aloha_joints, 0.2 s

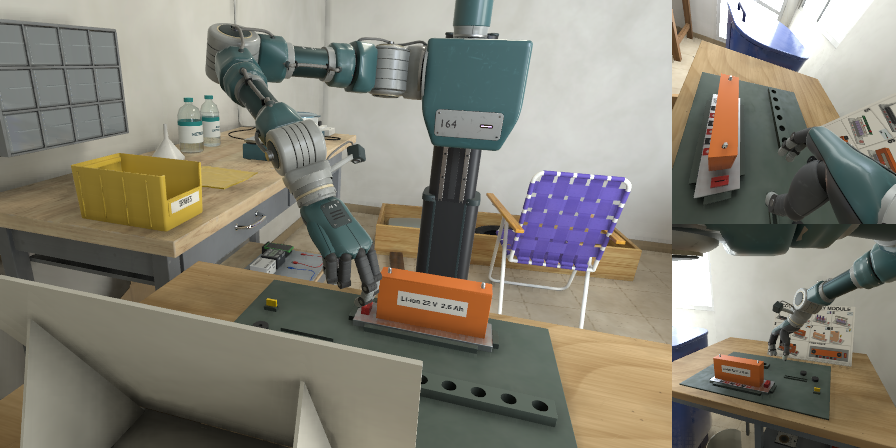R joints 99 53 -119 104 104 -35 -12, 511 -118 924, -13 2 -99, 57 82 -6, 52, tips 15 13 124, 24 80 126, 6 80 126, -10 40 66, -21 39 60. Torso joints 722. Base. Camera 1101 28 1250, -90 -26 -35, -29 96 4
[1.722, 0.921, -2.071, 1.810, 1.818, -0.617, -0.216, 0.54, 0.015, 0.013, 0.124, 0.024, 0.080, 0.126, 0.006, 0.080, 0.126, -0.010, 0.040, 0.066, -0.021, 0.039, 0.060, 0.722, 0.000, 0.000, 0.000]

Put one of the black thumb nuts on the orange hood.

[1.627, 0.937, -1.966, 1.696, 1.990, -0.715, -0.596, 0.54, 0.015, 0.013, 0.124, 0.024, 0.080, 0.126, 0.006, 0.080, 0.126, -0.010, 0.040, 0.066, -0.021, 0.039, 0.060, 0.722, 0.000, 0.000, 0.000]
